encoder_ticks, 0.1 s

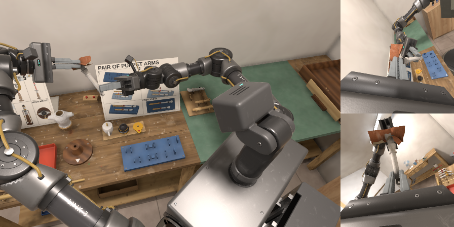R joints 80 34 -88 105 15 8 -61, 575 28 453, 22 94 25, 82 -3 -58, 14. L joints 114 18 -103 46 -37 85 16, 632 63 545, -29 -88 -38, -49 48 -73, 2. Torso joints 745. Base. Camera 49 292 1047, 38 -47 -80, -73 -68 5
2959,2435,1047,3245,2218,2141,1358,14,3350,2250,873,2577,1630,3011,2233,2,745,0,0,2048

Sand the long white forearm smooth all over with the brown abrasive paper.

2959,2434,1047,3237,2218,2147,1360,0,3335,2211,835,2503,1667,3056,2240,0,745,0,0,2048
